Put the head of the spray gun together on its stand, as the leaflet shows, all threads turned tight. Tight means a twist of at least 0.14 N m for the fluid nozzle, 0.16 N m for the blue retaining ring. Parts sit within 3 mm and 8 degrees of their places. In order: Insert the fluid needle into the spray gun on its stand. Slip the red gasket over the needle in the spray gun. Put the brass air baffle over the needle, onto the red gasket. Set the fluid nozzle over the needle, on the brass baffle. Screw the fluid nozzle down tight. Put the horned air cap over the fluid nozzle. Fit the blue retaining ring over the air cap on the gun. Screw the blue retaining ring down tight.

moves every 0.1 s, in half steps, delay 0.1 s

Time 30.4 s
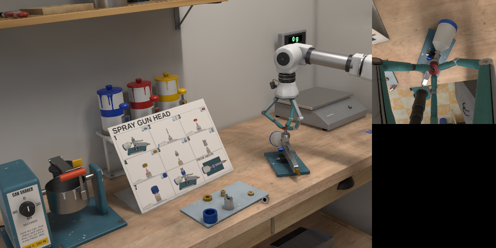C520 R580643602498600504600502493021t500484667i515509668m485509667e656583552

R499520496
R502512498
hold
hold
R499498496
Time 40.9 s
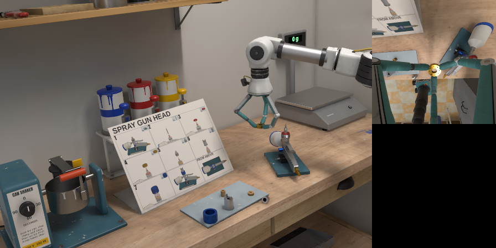C520 R556632583499600503600500505025t500482667i517510667m484509667e637576551

R601498571502526500500e566502502
R581498556502522500500e553504501
R560498542502516500500e536502498
R534498524
hold
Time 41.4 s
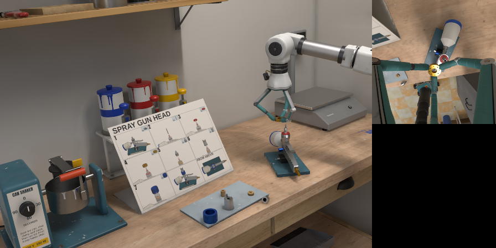C520 R574633597500600504599500489025t500481667i517509667m484510667e650576551

hold
hold
R513502505500500500500
R526506515
R531516520
R526526517498500502500i493497497
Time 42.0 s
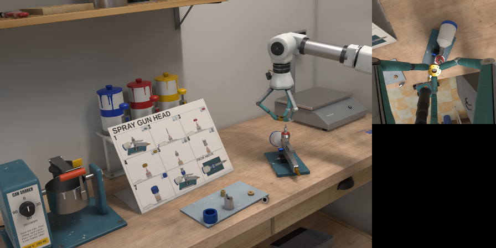C520 R576633599501600504599500488025t500481667i517509667m484510667e652576551

R514534509
R507538503
R502536498
R501532496
R501528496
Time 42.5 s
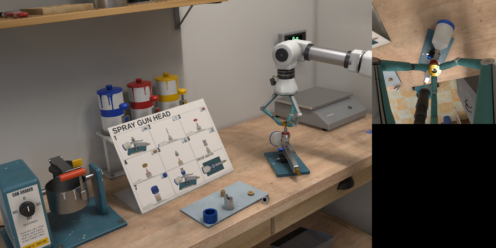C520 R580640601500600503599501488025t500482667i517510667m484510667e655580552

R501526496
R499524496
R499520496
hold
hold
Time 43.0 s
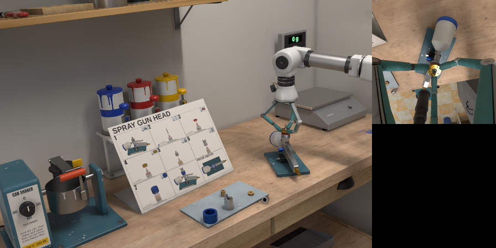C520 R580646601500600503599501488025t500482667i517510667m484510667e656582552

hold
R500498498t500503498i495497498m504498498
R500498498500498500500t500501499i498499499m501499499
R500498498502496500500t500499500i501500500m499500500
R499494496t500499500i501501500m499501500
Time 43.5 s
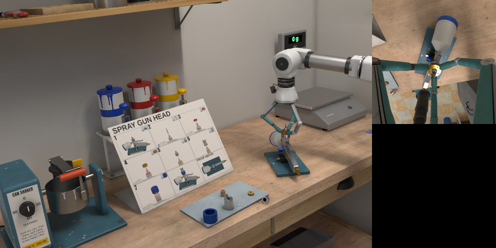C520 R580647601500600503599501488026t500481667i517510667m484509667e656583552

R499474496498500500500t500498500i501501500m499501500
R499448496496502499500t500497500i502501500m498502500
R500420498494504499500t500494500i505502500m495503500
R500406498t500493500i505503500m493504500
R501412496i504502500
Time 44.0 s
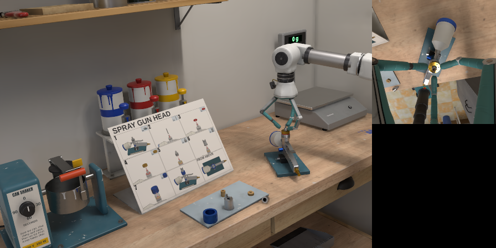C520 R580641602500600502599500488034t500476667i521512668m480512667e654580552

R501428496498500500500
R501456496
R499476496
Rm500499500
hold
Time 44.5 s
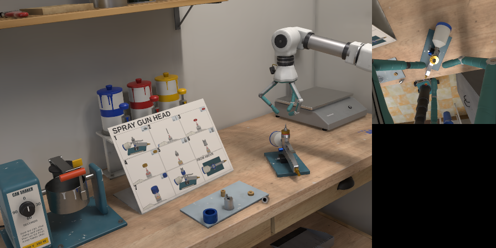C520 R580628601500600500599500488045t500472667i525514668m475515667e651575551

hold
hold
Rt500497504i502501503m498501504
Rt500482518i514508517m486508518
Rt500458529i535520529m465521529
Rt500446524i542525525m458525525
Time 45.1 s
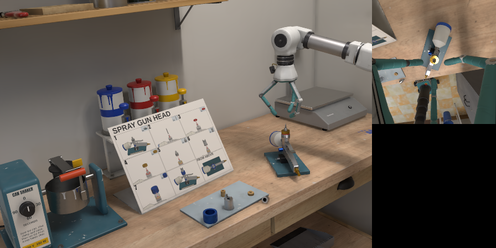C520 R580628601500600500599500488071t500457682i536520681m464520682e651575551

Rt500459511i534520512m467520512
Ri518511503m481511502
Rt500493500i511506500m489506500
Rm494503499
hold
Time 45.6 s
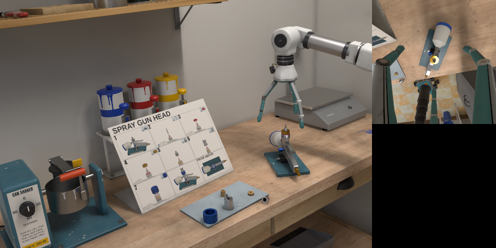C520 R580628601500600500599500488175t500404700i582548700m417548700e651575551

R497498484502498500500t500506500i495497500m505497500
R490498461504494501500t500511500i490494500m510494500
R479498431507490505500t500511500i491495500m510494500
R469496400508484507500t500511499i491495499m509495499
R462498379510480508500t500511500i491495500m510495500e538506498
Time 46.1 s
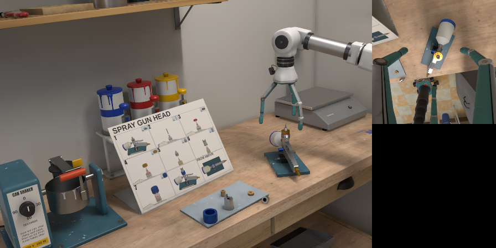C520 R577628595499600503600502491155t500416700i573542700m428542700e654575551

R458502368510478510500t500511500i491495500m510494500e536502496
R457512364512478510500t500512500i490494500m510494500
R459524364510478510500t500511500i491494500m510494500
R460536368510476510500t500511500i490494500m510494500
R460548371510476510500t500512500i490494500m510494500
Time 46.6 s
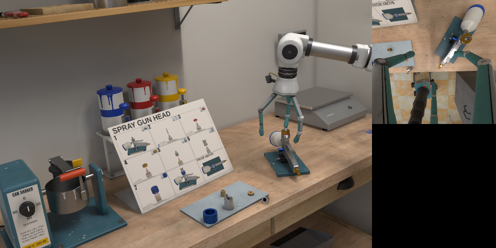C520 R568630569491599511599508508116t500436700i557533700m445532700e661576550

R461558375510476510500t500511500i490495500m510494500
R462566379510476510500t500512500i490494500m510494500
R463572385510478510500t500512500i490494500m510494500
R467572391510478508500t500512500i490494500m510494500e477522505
R471564404510482508500t500512500i489494500m510494500e478514505
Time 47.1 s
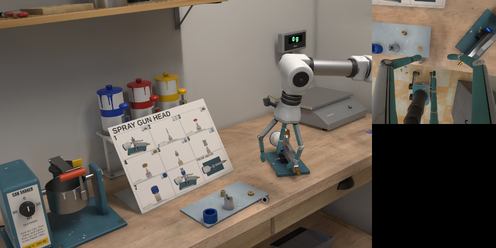C520 R560644545482597517596514525077t500457700i540523700m461522699e659580551

R478550423508484507500t500512500i489494500m510494500e478512503
R485532448t500505500i489494500m510495500
Rt500505500i495497500m505498500
R498504488500498502500i498499499
Rt500508498i494496498m506496498
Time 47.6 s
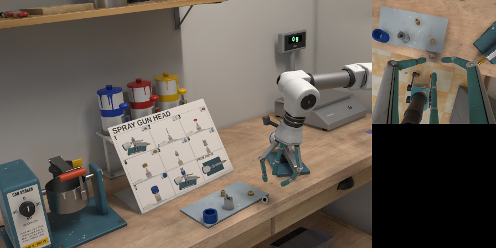C520 R555652533477595519593515534047t500470700i526515700m474515700e654582552

Rt500501500i499499500m501499500
Ri500500501
Rt500494501i498499501m502499501
Ri498499501m502499501
Rt500496500i498499501m502499501
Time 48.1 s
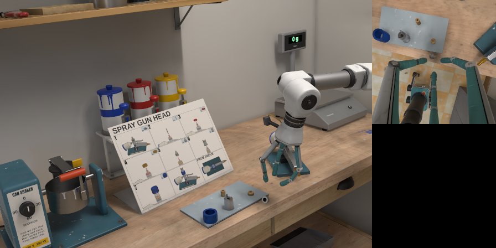C520 R555652533477595519593516534042t500470700i523513700m478513700e654583552

Rt500496500i498499501m502499501
Rt500496500
Rt500496500i498499501m502499501
Rt500497500i497499501m503498501
Rt500498500i497498500m503498500
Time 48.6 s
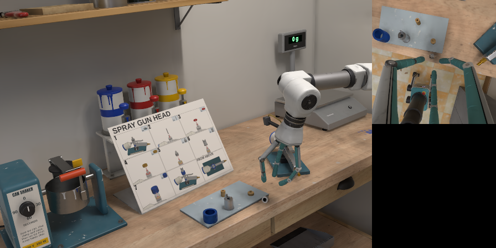C520 R556652533477595519593516534042t500464700i520511701m480512701e654583552

Ri496498500m504497500
Ri496497499m504497499
Ri496498500m504498500
Ri496498499m504498499
Ri496498500m504498500
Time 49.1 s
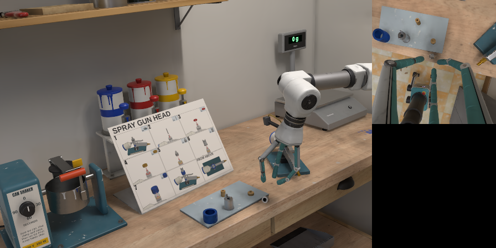C520 R556652533477595519593516534034t500463700i514508701m486508701e654583552

Ri496497499m504498499
Ri496498499m504498499
R500502500494508501500i495497499m505497499
R499508504482520502500
R500514508470534504500
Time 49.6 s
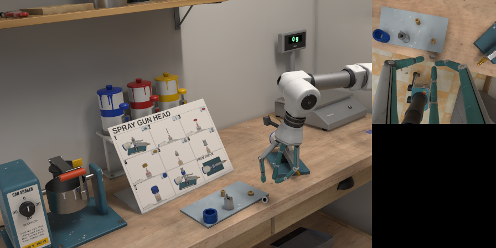C520 R555653533477596518593517532023t500463700i507504700m493504700e654583552

R500518510462542506500
R502518512460546506500
R502520512460548506500
R502520512459548507500
R502520512459548507500
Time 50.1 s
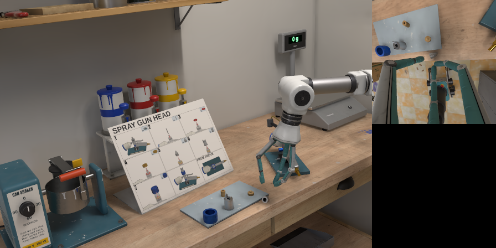C520 R556657534476597500597524497022t500463700i506503700m494503700e659588552

R502520512459548507500
R504522511460546506500
R502524510461546508500
R499532506461546508500
R494538501467538507500
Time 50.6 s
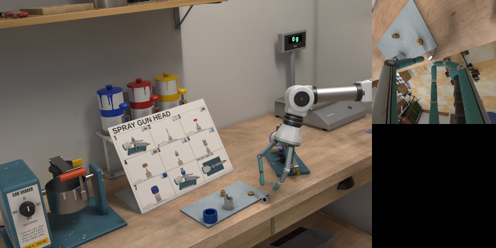C520 R556662536468593481588522457022t500463700i506503700m494503700e667595551

R488546492478526505500e511524496
R483546489e494518499
R483538487e492510502
R487526488e488510501
R494514491500500500500
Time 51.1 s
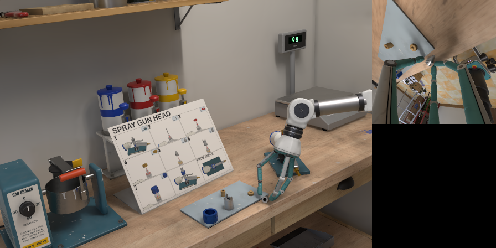C520 R553671534462589474580517442022t500463700i506503700m494503700e669600550

hold
hold
hold
R500496498t500505500
Rt500502501
Rt500502501
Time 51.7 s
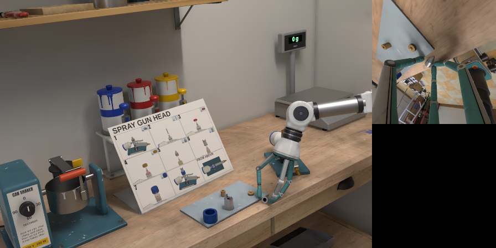C520 R552672534462589474580517442021t500464700i506503700m494503700e668601550

Rt500502501
Rt500502501
Rt500503501
Rt500502501
Rt500502501
Rt500503501
Rt500504500
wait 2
R500490498
R498476502
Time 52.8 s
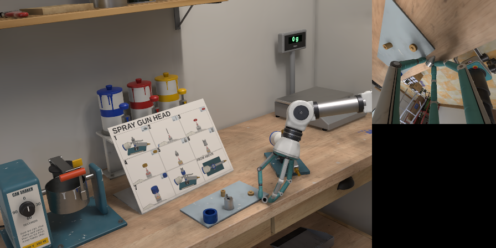C520 R552671534462589475580518442017t500469702i506503700m494503700e668600550

R495458513
R491444524
R489446527
R490454522
R493470514
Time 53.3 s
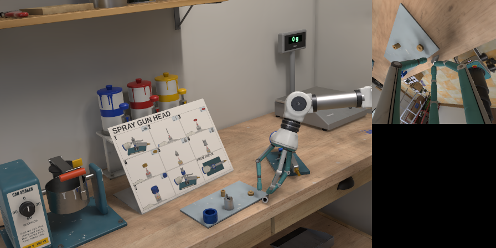C520 R551664538462589474580517442016t500471702i506503700m494503700e667598550

hold
hold
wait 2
Rt500498499
hold
Rt500498499
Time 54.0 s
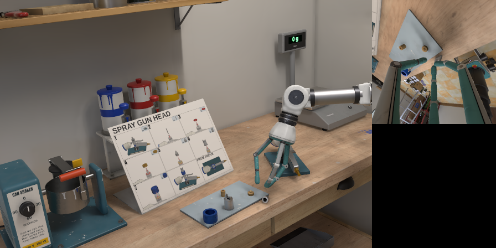C520 R550660540462589474580517442017t500470702i506503700m494503700e666597551

Rt500498499
Rt500498499
Rt500498499
Rt500497499
Rt500497499
hold
Rt500499500
hold
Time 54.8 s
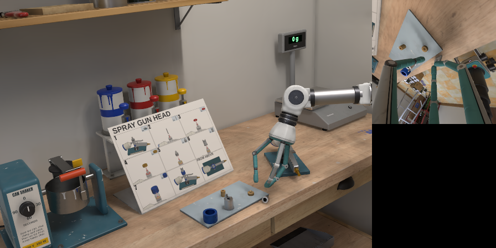C520 R550661540462589474580517442021t500464699i506503700m494503700e666597551

hold
R509508484502496500500
R517520474504492501500
R521532465506490501500
R518538468506490501500
R509538476504492501500
R501536485
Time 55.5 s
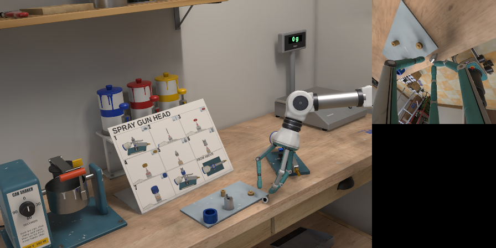C520 R553665536463589475582519447021t500464699i506503700m494503700e669599550

R498530490
R496522493
R497514495
hold
R499500496
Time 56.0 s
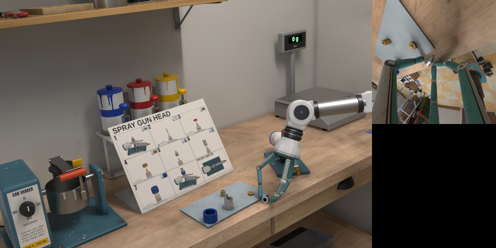C520 R553672534463590475583520449021t500464699i506503700m494503700e669601550

hold
Ri499500500
hold
Rt500502501
hold
Rt500502501
Rt500502501
Rt500502501
Rt500503501
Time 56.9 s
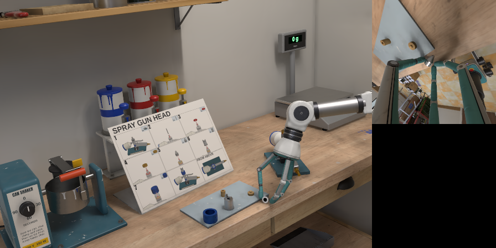C520 R553672534463590475583520449019t500467701i506503700m494503700e668601550

Rt500504501
Rt500505500
Rt500505500
Rt500506500
Rt500506500
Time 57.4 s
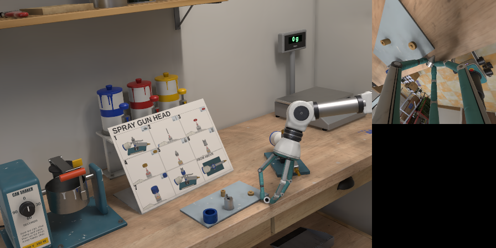C520 R553672534463590475583520449015t500473702i506504700m494504700e668601550

Rt500506499
Ri500498499m502498499
Rt500504499i500497499m502497499
R500496498i500496499m503495498
R500486500i499495499m503494498
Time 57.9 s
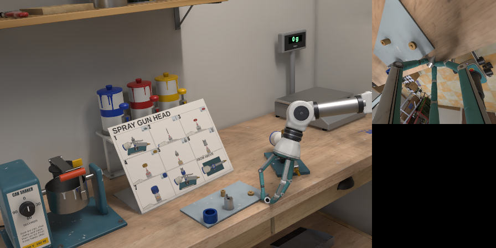C520 R553672534463590475583520449014t500475702i506504700m494504700e668601550

R497474505
R493456516
R489446525
R485444528e489478504
R489454525
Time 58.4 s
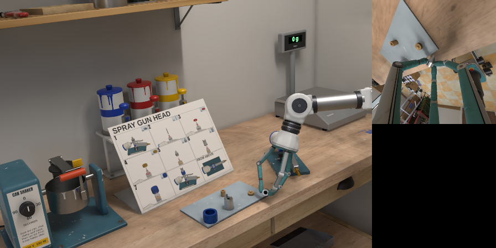C520 R552665537463590475583520448013t500474702i507503700m495503699e668599550

R493470514
hold
hold
R500496498
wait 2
R508480510516498501500
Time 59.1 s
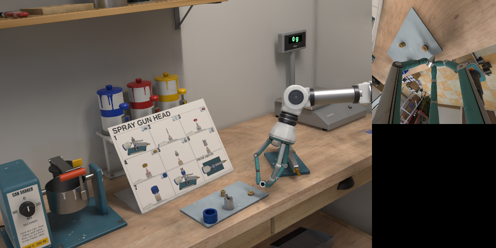C520 R551661540463590475583520449013t500474702i507503700m495503699e666597551

R520462524533498499500
R529440539551496499500
R536430545563494499500
R537426551569494496500
R540426553570494493500
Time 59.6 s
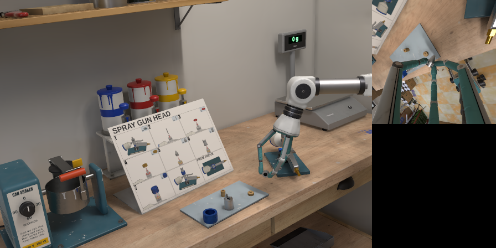C520 R555653547463593496584531457013t500474702i507503700m495503699e670591550

R538426553572494491500
R538428555571494489500
R538432555570496485500
R538438555570498483500
R536448556569498479500e497468497
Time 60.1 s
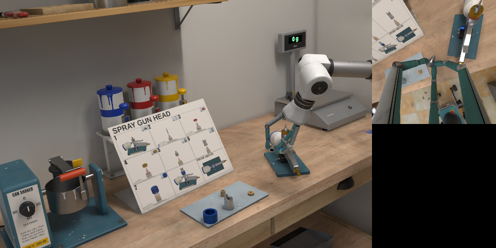C520 R563639562468586541588542480013t500474702i506503700m495503699e673582549

R537456558569500477500e496478499
R537468558566502476500e488482501
R535476558566504474500
R535486558566506472500
R535492560565508470500
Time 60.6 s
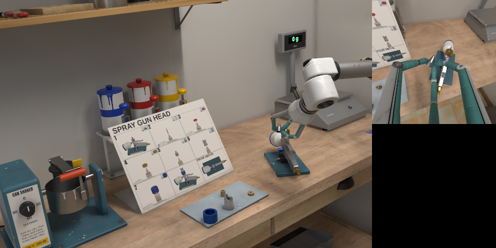C520 R572629577480561577594533499013t500474702i506503700m495503699e671577549

R535498560565510468500
R533502560563512468500e455502510
R530506553555512472500e448488507
R524504544546510476500e433454500
R516500529531508483500e444454498
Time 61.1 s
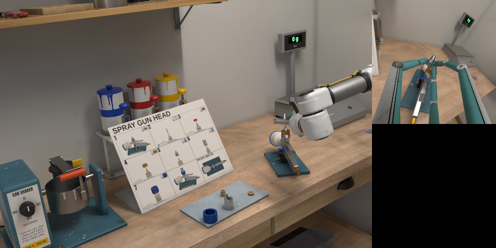C520 R580627592495524597599510502013t500474702i506503700m495503699e662577551

Re469464496
hold
R504498499
hold
hold
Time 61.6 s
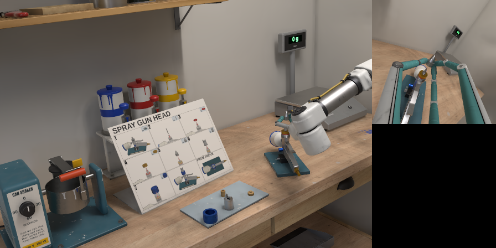C520 R583626596500510599600503500013t500474702i506503700m495503699e654571550

R500504510500500502500e502500500
R500514520e502496500
R501526522e490500500
R501534512500500502500e484502501
R501538504e480504502
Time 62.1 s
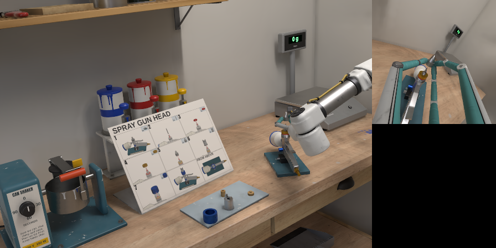C520 R583628599500510599600504500013t500474702i506503700m495503699e654570550

R500536498e474504501
R499532496e482502502
R499522496e484506501
R499512496e494506501
Re498502500
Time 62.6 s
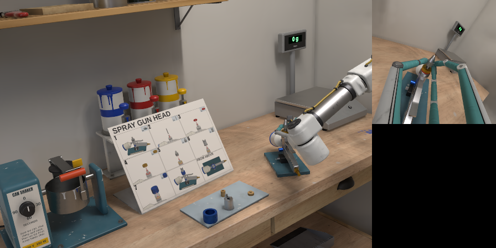C520 R583636600500510600600504500013t500474702i506503700m495503699e648571550

hold
hold
R501498496
hold
hold
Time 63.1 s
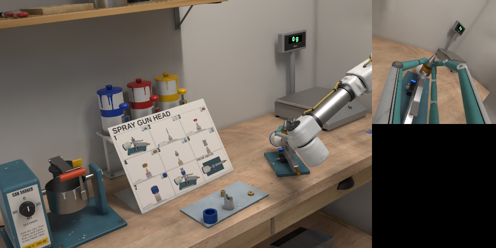C520 R583637600500510600600504500013t500474702i507502700m495502699e648571550

hold
hold
R501498496
hold
hold
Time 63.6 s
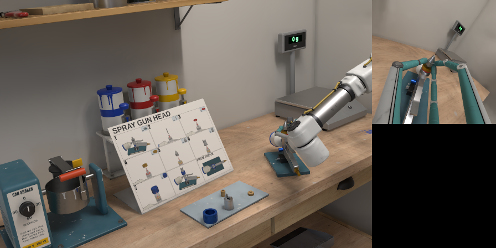C520 R583637600500510600600504500013t500474702i507502700m495502699e648571550

hold
Rt500496500i498502500m498502501
Rt500497499i497503500m497503501
Rt500497499
Rt500496500i499500500
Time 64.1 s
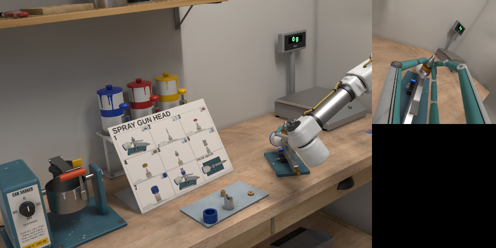C520 R583637600500510599600504500016t500470702i506504700m494504700e648571550

Rt500495500i500498500m500499500
Rt500497499m501498500
Rt500498499i500499500m502497500
Rt500496499m503496499
Rm502497499
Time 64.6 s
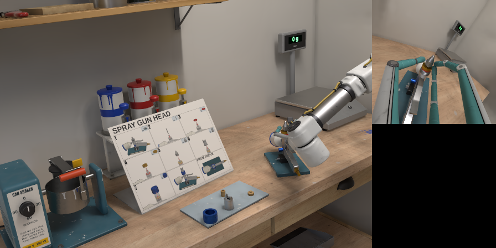C520 R583637600500510599600504500020t500465701i506503700m494504700e648571550

Rt500497499m500500499
Rt500497499m500501500
hold
Rt500499500
hold
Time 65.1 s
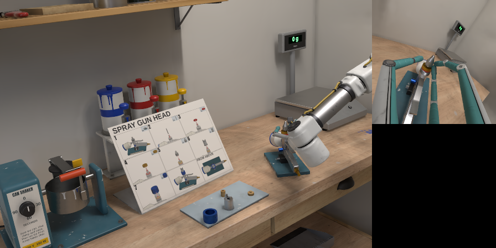C520 R583637600500510599600504500023t500459700i506503700m495503700e648571550

R502496489
R505490474
R506482462492500500500
R503470458478500501500
R502460469461500500500
R499454486447500499500
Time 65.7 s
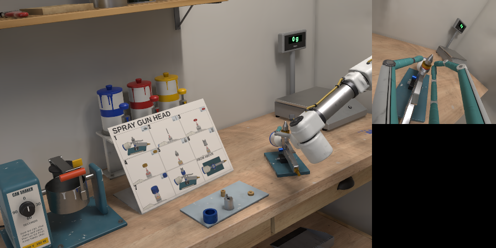C520 R584635594500517599600504499023t500460700i506503700m494503700e650569550

R498450498436500499500
R495450507433500500500
R494450511431500500500
R493454514431500502500
R494460518431500502500
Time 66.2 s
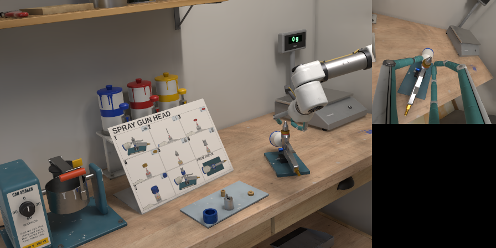C520 R584628594501558581600502497023t500460700i506503700m494503700e667562546

R492468522431498502500
R491476526431498500500
R490484531433498500500
R487488534433500500500
R489492535433500502500
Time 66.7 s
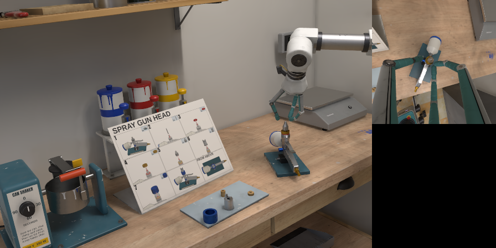C520 R582625597501590543600501496023t500460700i506503700m494503700e669562546

R489492533435500502500
R492494528441500502500
R492494520458500503500
R496496511476500501500
hold
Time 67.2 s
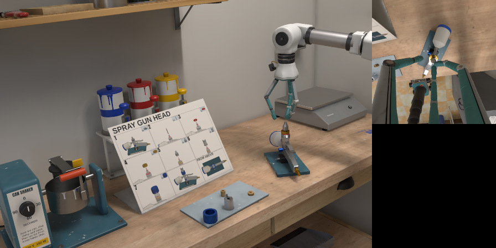C520 R580625601500600502600500496023t500460700i506503700m494503700e654565549

hold
hold
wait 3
Rt500497500i504502501m496502501
Rt500484503i518511505m479512506
Rt500470503i549529506m450529506
